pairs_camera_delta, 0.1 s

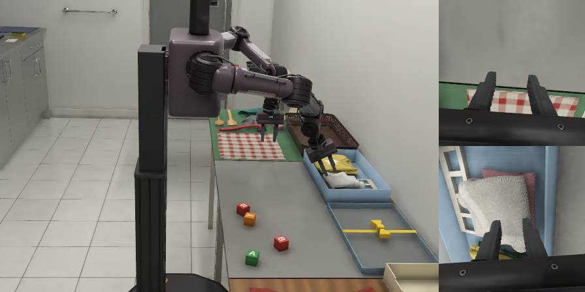R 439 98 2027, 43 83 36, -90 42 11, 27. L 210 -31 2186, -4 93 37, -100 -1 -7, 40. Base. Camera 1705, 4 -93 -37

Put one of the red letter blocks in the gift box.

R: position x=-5 y=-18 z=-8 rotation rx=-0.1 ry=+0.0 rz=+0.1 | L: position x=+0 y=+0 z=+0 | base forward=+0 left=+0 turn_left=+0.0
